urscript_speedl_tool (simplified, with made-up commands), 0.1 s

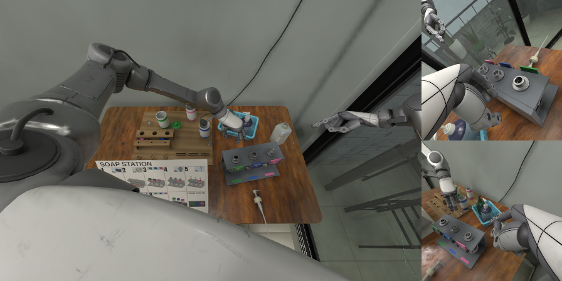R 451 546 354, -48 82 -32, -43 10 90, 0, tips 27 85 103, 30 114 134, 5 43 70, -11 40 63. L 98 668 424, 4 100 -3, -95 5 31, 29, tips 15 -28 134, 26 -73 135, 6 -74 135, -11 -43 71. Base. Head 22 58. Camera 847, 0 85 53, 100 0 0

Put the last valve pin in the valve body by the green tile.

right: speedl(in_tool([0.000, 0.000, 0.000, 0.00, 0.00, 0.00]), a=5)
right: rq_move(255)
right: set_thumb([0.000, 0.000, 0.000])
right: set_index([0.000, 0.000, 0.000])
right: set_middle([0.000, 0.000, 0.000])
right: set_ring([0.000, 0.000, 0.000])
left: speedl(in_tool([-0.070, 0.214, 0.007, -0.02, -0.02, -0.47]), a=5)
left: rq_move(183)
left: set_thumb([0.000, 0.000, 0.000])
left: set_index([0.000, 0.000, 0.000])
left: set_middle([0.000, 0.000, 0.000])
left: set_ring([0.000, 0.000, 0.000])
set_base([0.000, 0.000, 0.00])
set_head([0.00, 0.00])
